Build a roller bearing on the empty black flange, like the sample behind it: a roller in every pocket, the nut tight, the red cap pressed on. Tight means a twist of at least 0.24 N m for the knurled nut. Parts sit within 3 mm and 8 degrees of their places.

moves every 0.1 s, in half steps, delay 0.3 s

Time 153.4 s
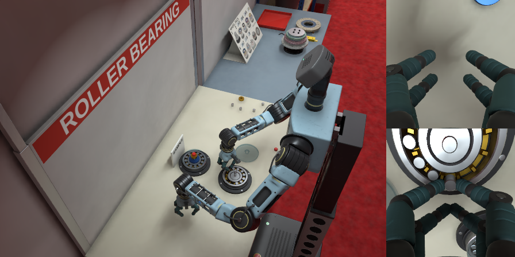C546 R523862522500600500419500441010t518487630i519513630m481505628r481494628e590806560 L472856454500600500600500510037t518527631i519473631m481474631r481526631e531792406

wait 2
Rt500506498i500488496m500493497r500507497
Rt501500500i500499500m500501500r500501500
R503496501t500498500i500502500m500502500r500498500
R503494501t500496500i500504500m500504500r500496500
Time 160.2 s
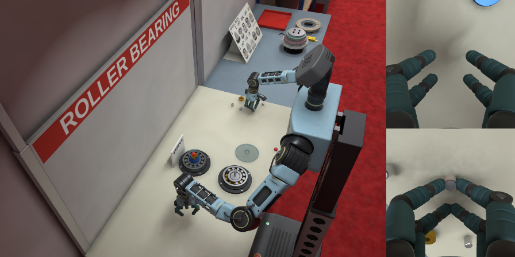C546 R570870639500600500437500422010t519487630i519513630m481506628r481495628e629783602 L472856454500600500600500510037t518527631i519473631m481474631r481526631e531792406

R469448420500494500500
R458466394498494501500
R452484379498494501500
R448492372498494501500
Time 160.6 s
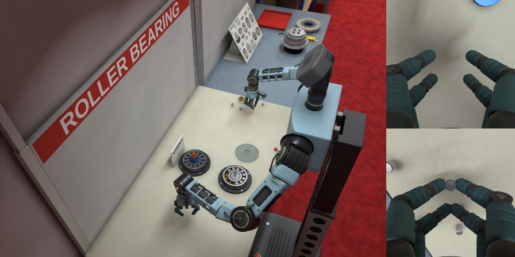C546 R568861635500600501439501421010t519487630i519513630m481506628r481495628e632779604 L472856454500600500600500510037t518527631i519473631m481474631r481526631e531792406

R448496370498492501500
R448496370498492501500
R448498370498492501500
R448496370500494500500
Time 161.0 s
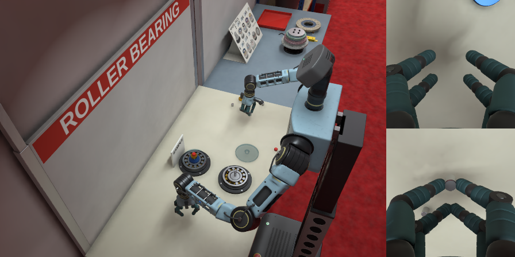C546 R559858615500600501442501419010t519487630i519513630m481506628r481495628e633780603 L472856454500600500600500510037t518527631i519473631m481474631r481526631e531792406

R448496370500494500500
R448496370498494501500
R448496370498494501500
R448498372498494501500
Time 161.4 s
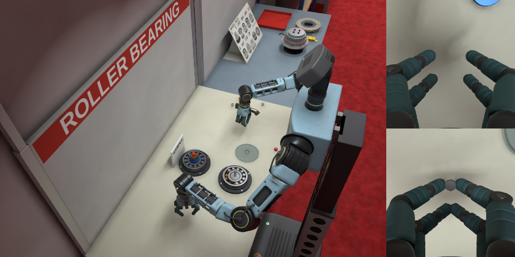C546 R550858593500600501445501416010t519487630i519513630m481506628r481495628e627787599 L472856454500600500600500510037t518527631i519473631m481474631r481526631e531792406

R448496372498492501500
R448496372498492501500
R448496372500492500500
R448496372501494502500
